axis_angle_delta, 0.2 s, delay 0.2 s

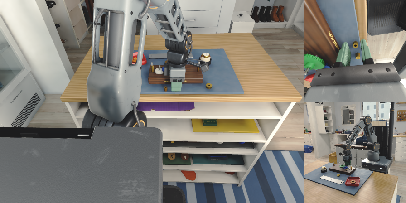R 383 -156 37, 0 0 -100, -100 -1 0, 28. Base. Camera -208 -115 503, 73 7 -68, 5 -100 -5

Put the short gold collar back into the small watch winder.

position: 0.0 0.0 -1.2; rotation: -0.65 -0.76 -0.05 0.1; gripper: 0.1
base: 0.0 0.0 0.0
